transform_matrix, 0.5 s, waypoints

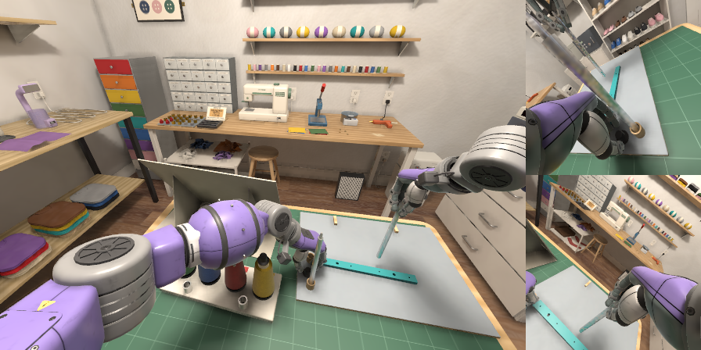R 469 -403 230, 2 -2 -100, 97 -23 3, 2, tips 15 40 124, 24 56 125, 6 56 125, -10 43 55. L 492 -206 39, 0 0 -100, -8 100 0, 25, tips 16 -27 124, 24 -67 125, 6 -67 125, -10 -40 66. Base. Camera 172 -17 559, 83 -16 -54, -19 -98 0
right matrix: 0.234 0.972 0.023 0.469 0.972 -0.233 -0.021 -0.403 -0.015 0.027 -1.000 0.230; gripper: 0.002; thumb: 0.015 0.040 0.124; index: 0.024 0.056 0.125; middle: 0.006 0.056 0.125; ring: -0.010 0.043 0.055
left matrix: -0.997 -0.077 0.002 0.492 -0.077 0.997 0.000 -0.206 -0.002 0.000 -1.000 0.039; gripper: 0.025; thumb: 0.016 -0.027 0.124; index: 0.024 -0.067 0.125; middle: 0.006 -0.067 0.125; ring: -0.010 -0.040 0.066
base: 0.000 0.000 0.000

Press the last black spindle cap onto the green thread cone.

right matrix: 0.235 0.972 0.023 0.469 0.972 -0.235 -0.023 -0.402 -0.017 0.028 -0.999 0.231; gripper: 0.000; thumb: 0.016 0.051 0.120; index: 0.022 0.049 0.122; middle: 0.005 0.050 0.122
left matrix: -0.997 -0.077 0.002 0.491 -0.077 0.997 0.000 -0.206 -0.002 0.000 -1.000 0.027; gripper: 0.009; thumb: 0.015 -0.034 0.124; index: 0.024 -0.059 0.125; middle: 0.006 -0.057 0.125
